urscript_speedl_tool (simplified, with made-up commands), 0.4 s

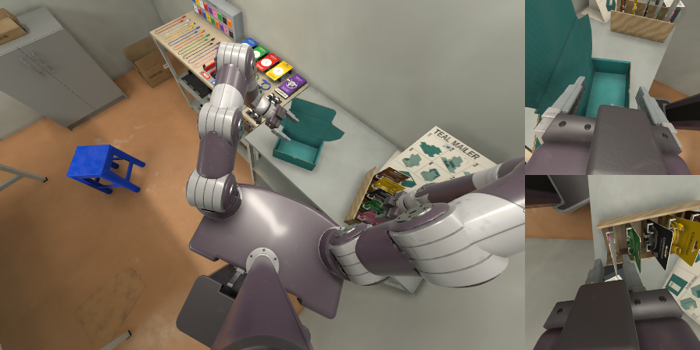R 452 666 104, 3 100 -2, 55 0 84, 36. L 132 680 487, 78 57 -27, -40 11 -91, 94. Base. Camera 892, 0 93 36, 100 0 0

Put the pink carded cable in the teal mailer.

right: speedl(in_tool([0.000, 0.000, 0.000, 0.00, 0.00, 0.00]), a=5)
right: rq_move(158)
left: speedl(in_tool([0.004, 0.003, 0.006, -0.18, 0.07, 0.17]), a=5)
left: rq_move(0)
set_base([0.000, 0.000, 0.000])
